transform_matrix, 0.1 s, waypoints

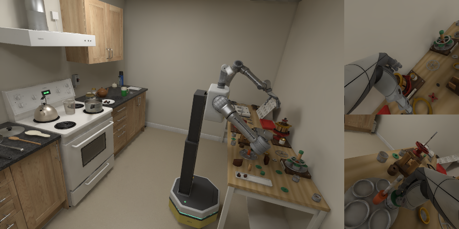R 457 27 906, 1 2 -100, -26 97 2, 5, tips 17 40 134, 26 60 135, 7 62 135, -11 47 60. L 589 392 1243, 0 0 -100, -96 29 0, 104, tips 9 10 133, 25 -112 135, 7 -113 135, -11 -113 131. Base. Camera 44 -1620 1772, -22 90 -37, 96 27 9
right matrix: -0.966 -0.257 0.011 0.457 -0.257 0.966 0.024 0.027 -0.017 0.021 -1.000 0.906; gripper: 0.005; thumb: 0.017 0.040 0.134; index: 0.026 0.060 0.135; middle: 0.007 0.062 0.135; ring: -0.011 0.047 0.060
left matrix: -0.292 -0.957 -0.003 0.589 -0.957 0.292 -0.001 0.392 0.002 0.002 -1.000 1.243; gripper: 0.104; thumb: 0.009 0.010 0.133; index: 0.025 -0.112 0.135; middle: 0.007 -0.113 0.135; ring: -0.011 -0.113 0.131
base: 0.000 0.000 0.000

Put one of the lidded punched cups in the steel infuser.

right matrix: -0.966 -0.257 0.011 0.457 -0.257 0.966 0.024 0.028 -0.017 0.021 -1.000 0.906; gripper: 0.000; thumb: 0.017 0.042 0.133; index: 0.025 0.057 0.135; middle: 0.007 0.059 0.134
left matrix: -0.292 -0.957 -0.003 0.589 -0.957 0.292 0.000 0.391 0.001 0.003 -1.000 1.243
base: -0.001 0.000 0.000
